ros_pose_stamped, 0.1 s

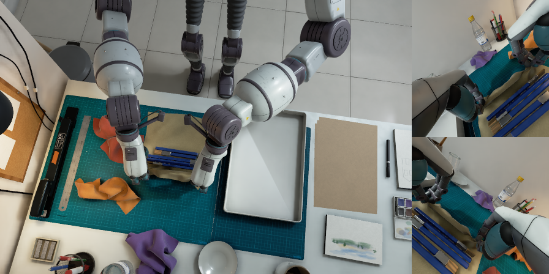R 759 -144 39, 1 0 -100, 99 14 1, 0, tips 22 55 150, 30 70 153, 6 68 152. L 759 53 41, 0 1 -100, -99 14 0, 0, tips 19 -55 151, 30 -68 154, 6 -66 153. Base. Camera 924 78 1038, -29 -3 -96, -14 99 1
right_pose: {position: {x: 0.7593, y: -0.1435, z: 0.0388}, orientation: {x: 0.657, y: 0.754, z: 0.002, w: 0.002}}
right_gripper: {position: 0.0000}
right_thumb: {thumb_x: 0.0217, thumb_y: 0.0545, thumb_z: 0.1499}
right_index: {index_x: 0.0297, index_y: 0.0696, index_z: 0.1530}
right_middle: {middle_x: 0.0058, middle_y: 0.0678, middle_z: 0.1523}
left_pose: {position: {x: 0.7590, y: 0.0533, z: 0.0415}, orientation: {x: -0.654, y: 0.756, z: 0.005, w: 0.002}}
left_gripper: {position: 0.0000}
left_thumb: {thumb_x: 0.0190, thumb_y: -0.0549, thumb_z: 0.1505}
left_index: {index_x: 0.0301, index_y: -0.0678, index_z: 0.1542}
left_middle: {middle_x: 0.0057, middle_y: -0.0657, middle_z: 0.1527}
base: {forward: 0.0000, left: 0.0000, turn_left: 0.000}

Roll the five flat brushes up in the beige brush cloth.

right_pose: {position: {x: 0.7545, y: -0.1447, z: 0.0469}, orientation: {x: 0.657, y: 0.754, z: 0.001, w: 0.002}}
right_thumb: {thumb_x: 0.0231, thumb_y: 0.0612, thumb_z: 0.1470}
right_index: {index_x: 0.0294, index_y: 0.0622, index_z: 0.1502}
right_middle: {middle_x: 0.0058, middle_y: 0.0671, middle_z: 0.1522}
left_pose: {position: {x: 0.7537, y: 0.0545, z: 0.0491}, orientation: {x: -0.654, y: 0.756, z: 0.005, w: 0.002}}
left_thumb: {thumb_x: 0.0232, thumb_y: -0.0646, thumb_z: 0.1470}
left_index: {index_x: 0.0293, index_y: -0.0570, index_z: 0.1500}
left_middle: {middle_x: 0.0060, middle_y: -0.0640, middle_z: 0.1524}
base: {forward: 0.0001, left: 0.0001, turn_left: 0.000}
